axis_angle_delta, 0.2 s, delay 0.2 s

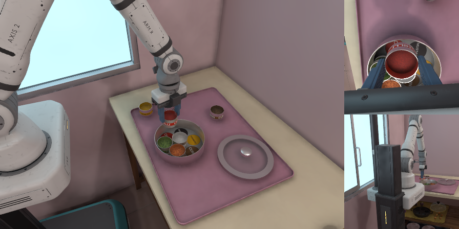R 516 59 111, -1 0 -100, 96 27 -1, 54. Base. Camera 340 -521 680, 22 70 -68, 95 -32 -2

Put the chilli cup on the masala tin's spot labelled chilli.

position: -1.4 -1.1 -1.3; rotation: 0.00 0.00 1.00 3.5; gripper: 5.0
base: 0.0 0.0 0.0
